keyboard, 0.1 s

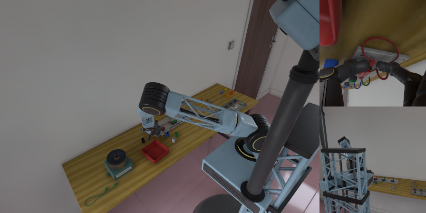R -72 1031 1084, 15 81 57, -88 -15 44, 14, tips 0 -20 158, 30 124 157, 0 17 160, -30 125 157. Base. Camera 1051, -3 59 81, 100 5 0

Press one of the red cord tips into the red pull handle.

> x10
